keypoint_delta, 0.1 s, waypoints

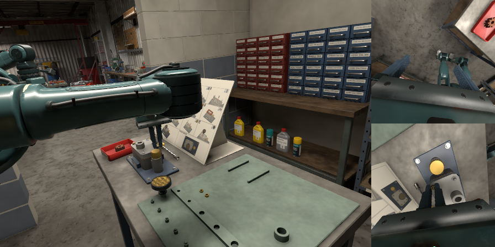R -128 296 672, 0 100 0, -93 0 -36, 9. L -586 163 815, 0 100 0, 82 0 -58, 110. Base. Camera 376, -3 33 94, 99 10 0

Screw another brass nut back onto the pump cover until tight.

R500500500493499486507499514 L500500500 B500500500
